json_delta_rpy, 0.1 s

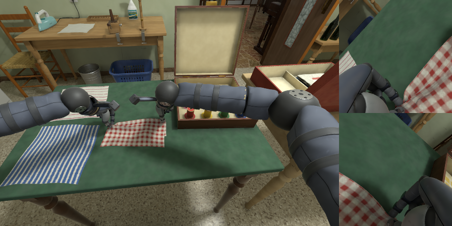R 582 51 834, -8 -1 -100, 98 16 -8, 0, tips 13 38 124, 16 53 125, 6 44 68, -10 42 59, -22 41 53. L 548 260 831, -8 1 -100, -99 7 8, 0, tips 13 -36 123, 17 -51 124, 6 -43 68, -10 -42 59, -22 -41 53. Base. Head 2 45. Camera 131 3 1321, 71 2 -71, 3 -100 0

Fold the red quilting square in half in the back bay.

{"right": {"grip": 0.15, "thumb": {"thumb_x": 0.5, "thumb_y": -2.0, "thumb_z": -0.2}, "index": {"index_x": -0.2, "index_y": 2.4, "index_z": -0.4}}, "left": {"grip": 0.14, "thumb": {"thumb_x": 0.5, "thumb_y": 1.1, "thumb_z": -0.4}, "index": {"index_x": -0.2, "index_y": -2.3, "index_z": -0.2}, "middle": {"middle_x": 0.0, "middle_y": 0.9, "middle_z": 3.2}}}
